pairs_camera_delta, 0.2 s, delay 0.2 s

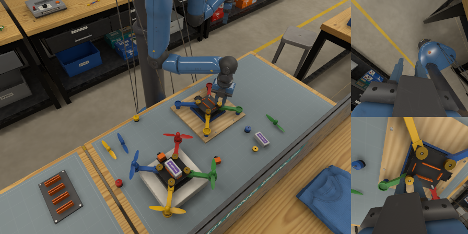R 214 -72 1126, 0 62 79, -93 -28 22, 23. L 327 -639 1541, 0 62 78, -20 77 -61, 33. Base. Camera 1720, 0 -62 -78

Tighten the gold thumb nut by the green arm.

R: position x=+0 y=+0 z=+0 rotation rx=+0.0 ry=+3.8 rz=+4.8 grip=-8 | L: position x=+0 y=+0 z=+0 | base forward=+0 left=+0 turn_left=+0.0
